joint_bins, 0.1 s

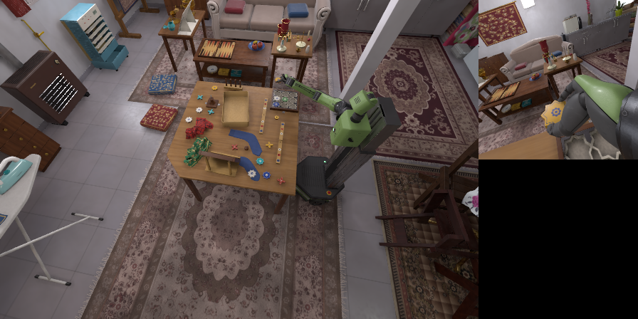R joints 28 56 83 -86 122, 528 -679 166, 65 -40 -65, -52 -85 0, 33, tips 15 14 124, 15 79 125, 7 45 62, -10 43 56. Torso joints 547. Base. Camera 725 966 1482, 7 -49 -87, -100 -9 -3

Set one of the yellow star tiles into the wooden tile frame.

125 127 129 129 129 47 128 128 128 128 128 128 128 128 128 128 128 128 128 128 128 128
